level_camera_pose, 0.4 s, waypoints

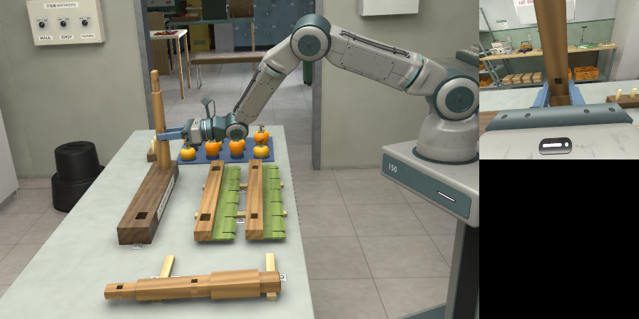R -252 433 1352, -100 8 4, 4 0 100, 35. Base. Camera 581, -2 36 93, 100 5 0
R437608588400508504504500600035 B500500500

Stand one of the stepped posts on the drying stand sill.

R437608588400508504504500600062
